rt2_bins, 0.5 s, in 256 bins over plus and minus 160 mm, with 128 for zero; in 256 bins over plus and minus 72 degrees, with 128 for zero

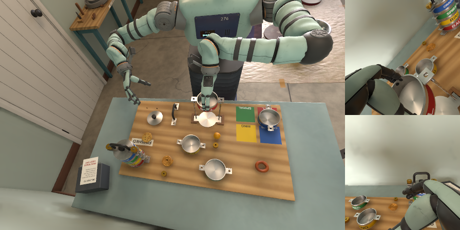R 463 -280 242, 20 74 -64, 97 -23 4, 81, tips 13 -10 103, 18 89 104, 3 90 105. L 452 -22 193, -1 0 -100, -100 -1 1, 80, tips 13 8 104, 17 -85 105, 3 -85 105. Base. Camera 835 16 775, -44 -25 -86, -17 97 -19

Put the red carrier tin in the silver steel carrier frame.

0 128 128 128 128 128 128 0 128 128 128 128 128 128 128 128 128 128 127 116 129 128 128 48 128 128 128 128 128 128 128 128 128 128 128 128
